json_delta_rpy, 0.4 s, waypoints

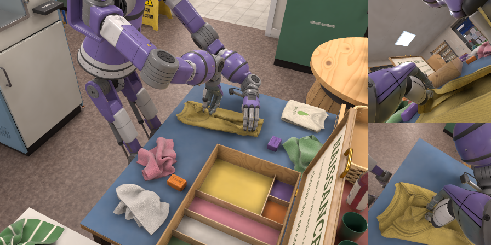R 379 -34 843, -9 -49 -87, 15 85 -50, 0, tips 17 47 121, 23 59 126, 4 52 124, -12 49 122. L 564 -52 836, 25 -69 -68, -23 64 -73, 0, tips 15 -48 121, 22 -57 126, 5 -56 125, -12 -50 122. Base. Camera 765 -1006 1699, -33 67 -66, 89 45 0

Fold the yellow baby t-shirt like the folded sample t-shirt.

{"right": {"position": {"x": 0.1, "y": 0.4, "z": 3.3}, "rotation": {"roll": 1.6, "pitch": -0.3, "yaw": 0.0}, "thumb": {"thumb_x": 0.0, "thumb_y": 9.0, "thumb_z": -4.0}, "index": {"index_x": -3.0, "index_y": -13.0, "index_z": -5.0}, "middle": {"middle_x": 0.0, "middle_y": -1.0, "middle_z": -1.0}, "ring": {"ring_x": 0.0, "ring_y": 5.0, "ring_z": 0.0}}, "left": {"position": {"x": -0.1, "y": 0.1, "z": 3.4}, "rotation": {"roll": 2.4, "pitch": 1.2, "yaw": 0.0}, "thumb": {"thumb_x": 2.0, "thumb_y": -8.0, "thumb_z": -3.0}, "index": {"index_x": -2.0, "index_y": 11.0, "index_z": -4.0}, "middle": {"middle_x": 0.0, "middle_y": 5.0, "middle_z": -2.0}, "ring": {"ring_x": 0.0, "ring_y": -5.0, "ring_z": 0.0}}}
